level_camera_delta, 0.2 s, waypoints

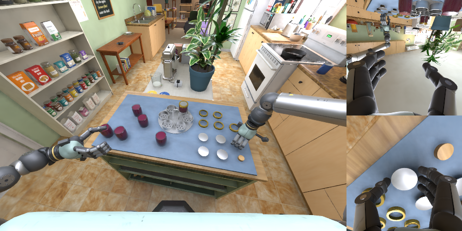R 400 624 355, -1 100 -2, -68 -2 -74, 62, tips 0 -40 145, 23 38 147, 0 39 147, -23 38 147. L -296 429 261, 90 2 43, -43 -1 90, 84, tips 0 51 145, 23 -50 147, 0 -50 147, -23 -50 147. Base. Camera 1544, 0 74 67, 100 0 0

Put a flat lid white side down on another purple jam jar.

R500500500500500500505t500498500i500502500m500502500r500502500 L500500500500500500501t500501500i500499500m500499500r500499500 B500500500
